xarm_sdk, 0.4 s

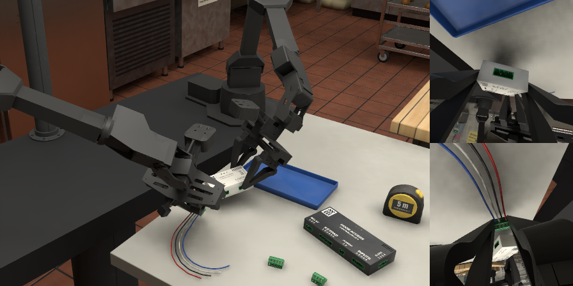R 354 -28 34, -14 52 -84, -97 -24 1, 19. L 357 95 51, -24 -56 -79, 90 -43 3, 55. Camera 931 -639 634, -58 66 -48, 74 67 3
right.set_servo_cartesian([354.4, -27.7, 34.2, 179.5, 32.5, -76.4])
right.set_gripper_position(248)
left.set_servo_cartesian([357.2, 95.2, 51.1, 177.9, 37.7, 63.2])
left.set_gripper_position(706)

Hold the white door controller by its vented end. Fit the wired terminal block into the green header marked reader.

right.set_servo_cartesian([340.4, -12.4, 29.2, 179.6, 32.4, -74.1])
right.set_gripper_position(119)
left.set_servo_cartesian([358.6, 90.4, 48.0, 178.4, 42.4, 43.4])
left.set_gripper_position(576)
